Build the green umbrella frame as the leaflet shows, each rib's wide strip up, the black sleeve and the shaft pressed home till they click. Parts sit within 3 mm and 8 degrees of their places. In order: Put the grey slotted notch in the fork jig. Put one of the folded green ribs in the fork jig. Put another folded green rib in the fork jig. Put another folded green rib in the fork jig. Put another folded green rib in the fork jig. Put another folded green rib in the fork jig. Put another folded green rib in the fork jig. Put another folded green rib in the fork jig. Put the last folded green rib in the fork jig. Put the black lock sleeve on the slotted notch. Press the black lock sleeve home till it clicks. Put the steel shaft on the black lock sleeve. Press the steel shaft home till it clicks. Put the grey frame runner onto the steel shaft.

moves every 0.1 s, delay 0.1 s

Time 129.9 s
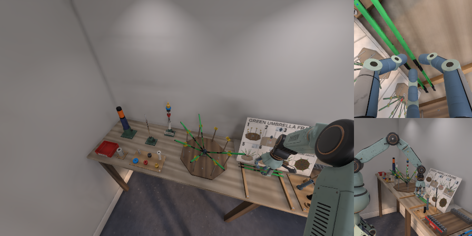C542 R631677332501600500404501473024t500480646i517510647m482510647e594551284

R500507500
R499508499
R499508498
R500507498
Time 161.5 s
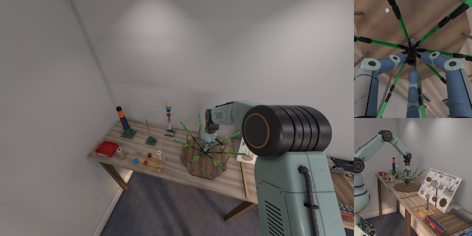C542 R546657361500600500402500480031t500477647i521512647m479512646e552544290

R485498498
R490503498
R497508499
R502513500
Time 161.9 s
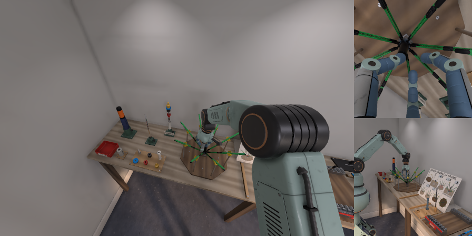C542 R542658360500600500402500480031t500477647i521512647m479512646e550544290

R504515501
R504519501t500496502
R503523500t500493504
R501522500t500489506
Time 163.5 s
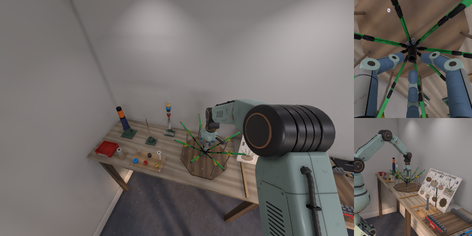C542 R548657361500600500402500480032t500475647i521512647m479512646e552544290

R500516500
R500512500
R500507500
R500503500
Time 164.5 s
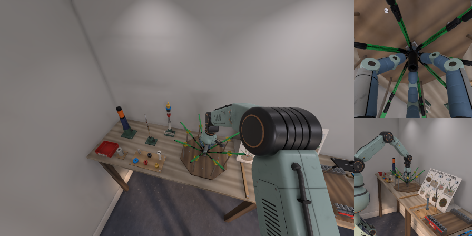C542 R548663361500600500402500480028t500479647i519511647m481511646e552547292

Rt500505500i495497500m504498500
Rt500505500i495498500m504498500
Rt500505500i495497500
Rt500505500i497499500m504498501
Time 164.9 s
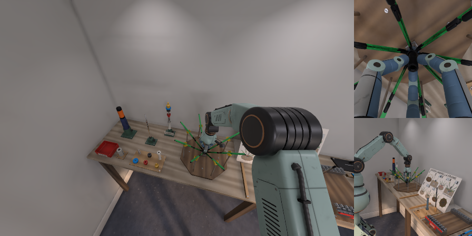C542 R548663361500600500402500480017t500484647i514508647m485509646e552547292

Rt500500499i500500499m501499500
Rt500505497i493496496m505497497
Rt500509495i487492493m510494493
Rm510494494
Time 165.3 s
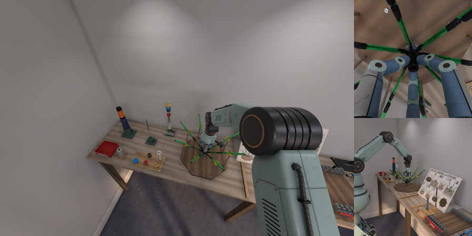C542 R548663361500600500402500480013t500486646i513508647m486508646e552547292

hold
Ri489494494m510495495
R500499500
R500498500
R500497500
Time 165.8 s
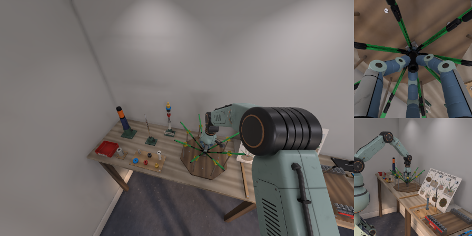C542 R548663361500600500402500480013t500486646i512507647m486507646e552547292

hold
R500499500
hold
hold
R500502500t500504498i494497497m505498497
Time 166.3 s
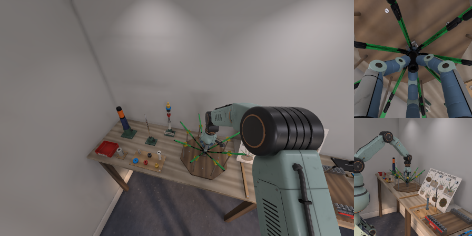C542 R548662361500600500402500480013t500486646i512507647m486507646e552546292

R500504500t500499500i499500500m501500500
Rt500498500i502501500m498501500
R500499500t500496500i504502500m497502500
R500494500t500492500i507504500m493504500
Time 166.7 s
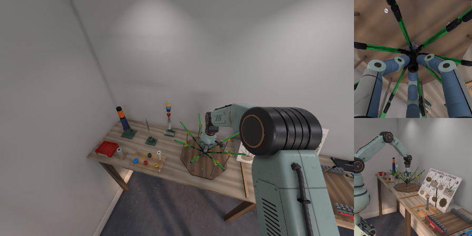C542 R548663361500600500402500480018t500484646i515509647m484509646e552547292

R501489500
R506482498500501500500t500496500i504502500m497502501
R513477495500503500500
R522472493500506500500m501500500
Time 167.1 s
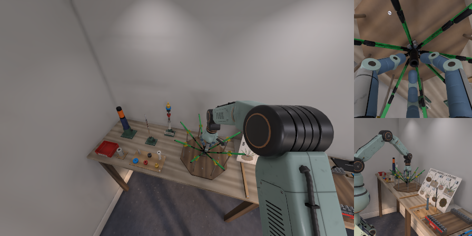C542 R551655360500600501402500482030t500477646i520512647m479512647e554543289

R532469490500508500500
R541468487500509500500
R549469485499511500500
R554473483499512500500
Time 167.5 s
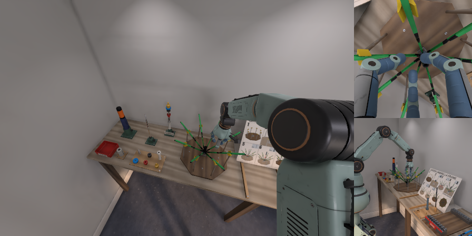C542 R568642355500600501400500496030t500477646i520512647m480511646e561534281

R556476482499513500500
R556481482500513500500
R557487482500512500500
R560492481499512499500
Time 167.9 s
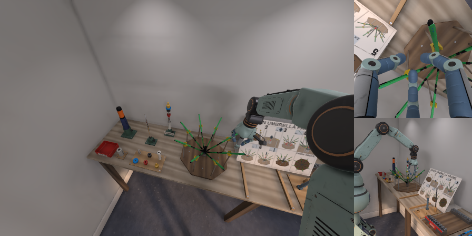C542 R593633347499600501401499515030t500477646i520512647m480511646e570530273

R561495481499513499500
R561498481500513499500
R562498481500513499500
R562498481500512500500
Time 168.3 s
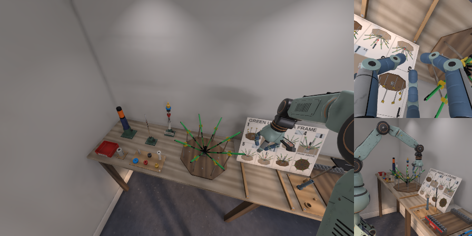C542 R619632339500600501406499534030t500477646i520512647m480511646e580531271

R561498481500512500500
R562498481499513499500
R562497480499513499500
R560495481500512499500
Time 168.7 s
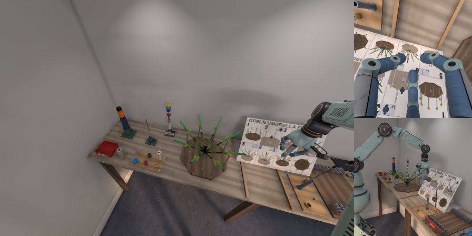C542 R646631330499600500414499551030t500477646i520512647m480511646e592536270

R561493481500513499500
R561491481500513499500
R559491481500512499500
R553494483500511500500
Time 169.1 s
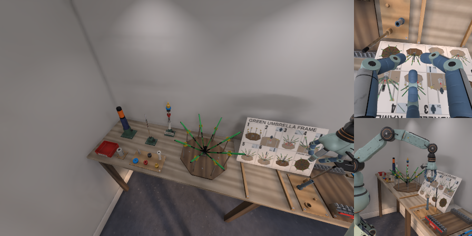C542 R672627321500600500425500566030t500477646i520512647m480511646e606545268

R544498487500509500500
R534501490500507499500
R523503493500505499500
R512505496
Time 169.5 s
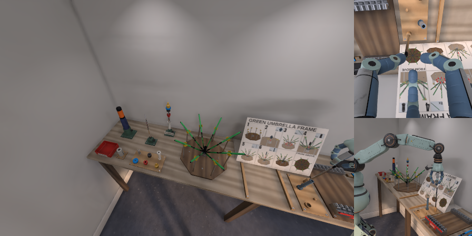C542 R688627316500600500433499574030t500477646i520512647m480511646e616556267

R505506499
hold
R500501500
hold
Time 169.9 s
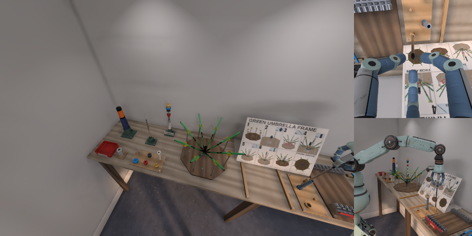C542 R689628316500600500434500575030t500477646i520512647m480511646e617558267

R500500500500501500500
hold
hold
R500502500
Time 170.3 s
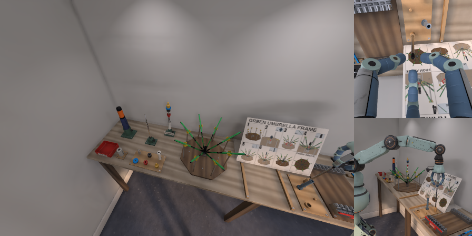C542 R689628316500600500434500575030t500477646i520512647m480511646e618558267

R500505500
R500510500
R500514500
R500516500
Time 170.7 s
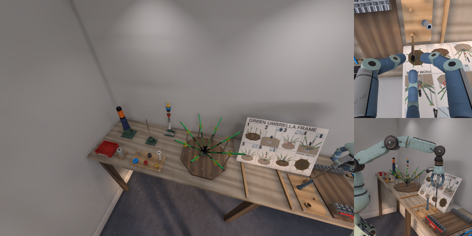C542 R689632316500600500434500575030t500477646i520512647m480511646e618558268

R500517500
R500513500
R500507501
hold
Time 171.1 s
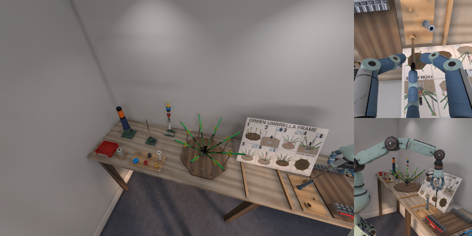C542 R689638316500600500434500575030t500477646i520512647m480511646e618560268

hold
hold
Rt500515500i487493500m512493500
hold
Rm511494500
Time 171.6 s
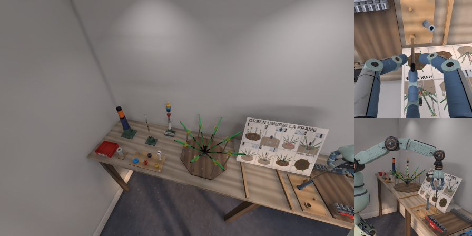C542 R689638316500600500434500575011t500488647i512507648m487507647e618560268

hold
Rt500502500i496497499m505497499
Rt500503499i493496497m507496498
Rt500505498i491494495m509495496
Rt500506497i489494494m511494495
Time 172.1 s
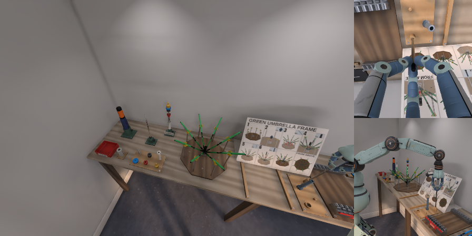C542 R689638316500600500434500575004t500491647i509505648m491505648e618560268

Rt500507497i487493493m512494493
Rt500508496i486493492m513494492
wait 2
R500498500t500504498i494497497m506497497
R500494500t500508496i490495494m510495494
R500488500t500510495i486493492m514493492
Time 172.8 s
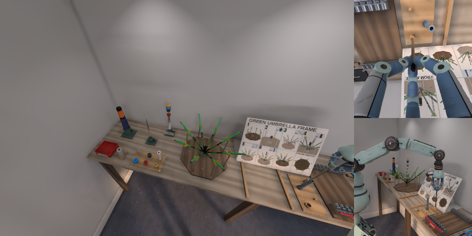C542 R689637316500600500434500575003t500491647i509504648m491504648e618559268

R500483500
R501478500
R499475500
R495474501500499500500
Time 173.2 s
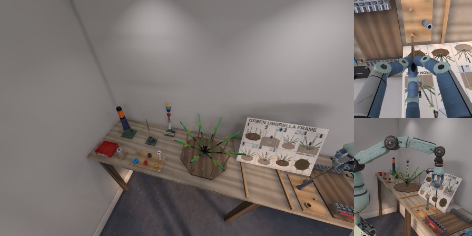C542 R689629316500600500434500575003t500491647i509504648m492504648e617557267

R488474503500497500500
R478478507500495500500
R468484511500493500500
R456488514500491500500
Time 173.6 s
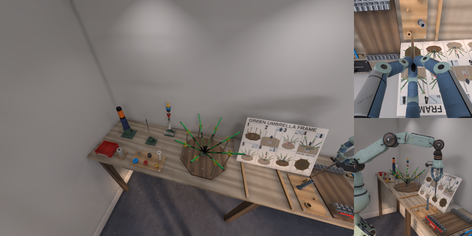C542 R682619318500600500430500572003t500491647i509504648m492504648e610549267

R446490517499489500500
R440492518499487500500t500510495i485492491m515492491
R440494519500487501500t500511494i484492490m516491490
R440494519500487501500t500512493i482491489m518490489
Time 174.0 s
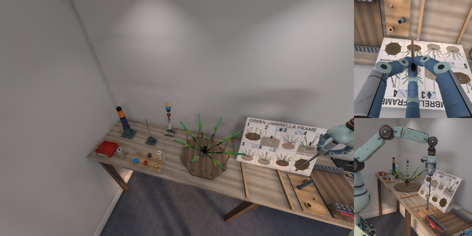C542 R659615326501600500419501558002t500491647i509504648m492504647e595536267

R439494519500487501500t500513493i482490488m518490488
R439494519500487501500
R439494519500487501500t500511494i484491490m516492490
R440494519500488501500t500512494i483491489m517491489
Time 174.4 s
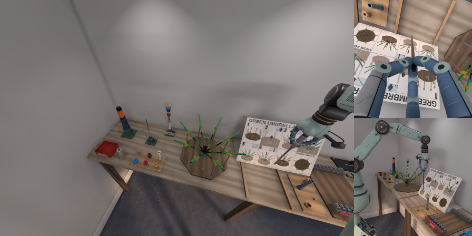C542 R632613334500600500409500541002t500492647i509504647m492504647e581528266

R439494519500487500500t500511494i484492490m516492490
R440494519500487500500t500512494i483491489m517491489
R439494520500487501500t500511494i484492490m516492490
R440495519500487501500t500509495i485492491m514492491
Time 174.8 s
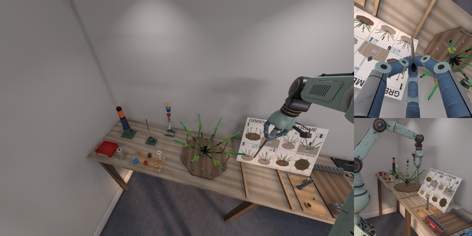C542 R605610343501600500403501523002t500492647i509504647m492504647e570525266

R441494519500487501500t500511494i484492490m516492490
R440494519500487501500t500512494i482491489m518491489
R439494519500488501500i482490488m518490488
R441494519500488501500i483491490m517491490
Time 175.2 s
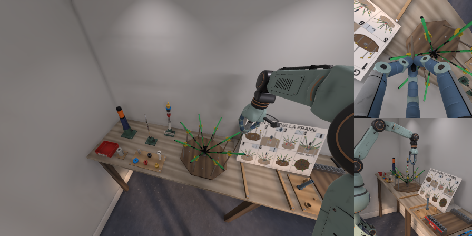C542 R579608351501600500400501503002t500491647i509504647m492504647e562525269

R442496519500487501500i482490488m518491488
R449501516500489501500
R458504513501491501500t500511494i484492490m516492490
R470507510501494501500t500512494i482491489m517491489
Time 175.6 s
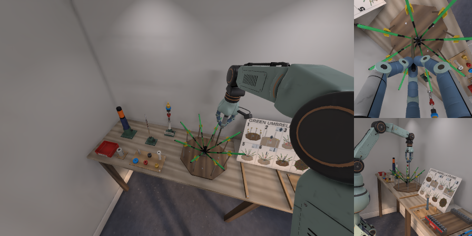C542 R555607359500600499401500486002t500491647i509504647m492504647e555528274

R480508506500496500500t500509496i486493492m514493492
R490508503
R497507501
R500504500501500501500t500509495
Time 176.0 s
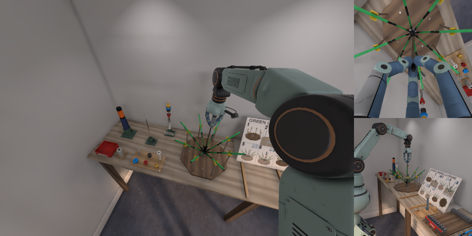C542 R548610361501600500402500481002t500491647i509504648m492504648e552530276

R501501500
hold
hold
R501502500
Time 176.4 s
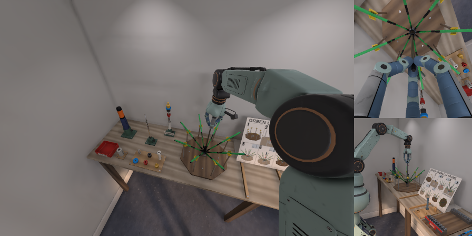C542 R548611361500600500402500481002t500491647i509504648m492504648e553530276

R502504500500500501500
R502507500499500502500
R501510500
R501514500500500501500
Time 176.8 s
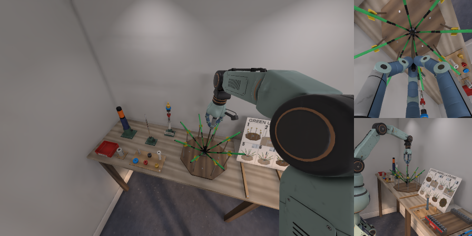C542 R548613361498600500402498481002t500491647i509504648m492504648e553531277

R500518500
R500521500
R500522499
R500516500
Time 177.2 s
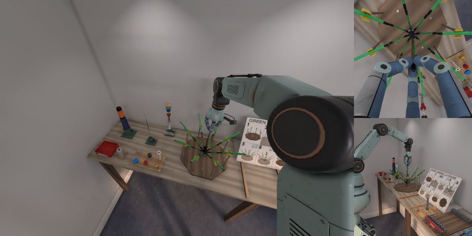C542 R549621361497600500402497481002t500491647i509504648m492504648e553532279

R500509500
hold
R500501500
hold
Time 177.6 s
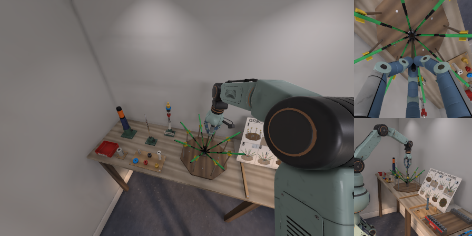C542 R549625361497600500402497481002t500491647i509504648m492504648e553533279

hold
R500501500t500504498i492496496m507496496
R500502501t500499500i499500500m501500500
Rt500498500i502501500m498501500
R500500500t500496500i504502500m497502500
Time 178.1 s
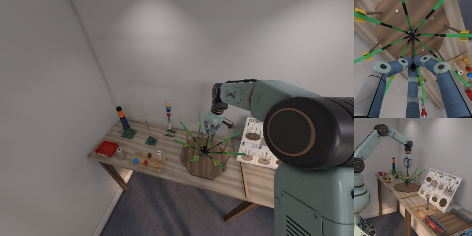C542 R549625361497600500402497481005t500489647i510505648m490505648e553533280

R499497500500500499500t500491499i508505499m492505499
R499492500
R499488499500500498500t500495499i504503499m495503499
R499486499t500499500m499501500
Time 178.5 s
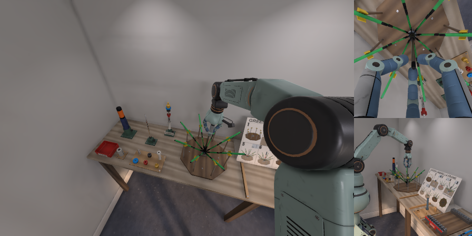C542 R548622361499600500402499481022t500481646i517509647m484509647e553532279

R496487499i499500500
R494490499
R491493498
R489497498
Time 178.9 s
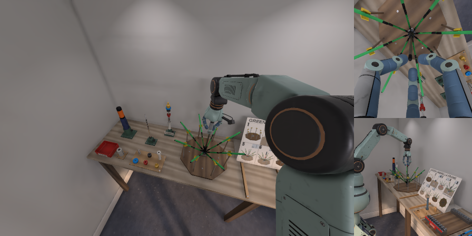C542 R546618361500600500402500481021t500481646i516509647m484509647e552531277

R492502498
R497506500
R502510501
R505514501
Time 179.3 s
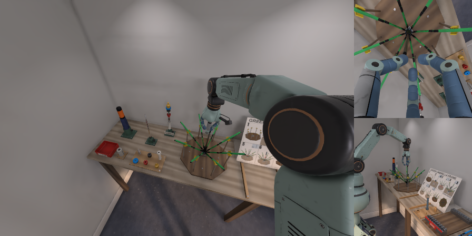C542 R544619361500600500402500481019t500485645i516509647m484509647e551531278

R506519501
R505522501t500493505
R503520500t500486509
Rt500478513
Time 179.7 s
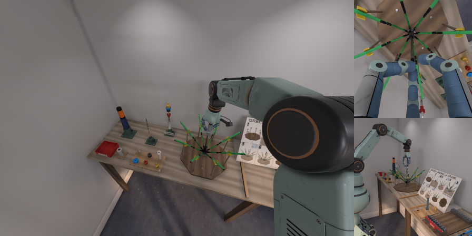C542 R546622361500600501402500481008t500500635i516509647m484509647e552532279

R498509500t500472516
R496502500t500467517
R495494499t500465515
R494490499t500469511
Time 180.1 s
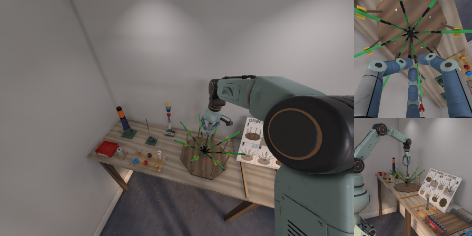C542 R545618361500600501402500481022t500479648i516509647m484509647e551531278

R499491500t500479505
R504492501t500498500
R509497502t500515496
R511503502t500519495
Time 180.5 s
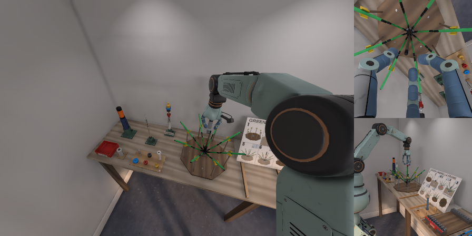C542 R546616361500600500402500481031t500467651i516509647m484509647e552531277

R508509502t500515496
R504513501
R501517500t500503499
R500519500t500501499
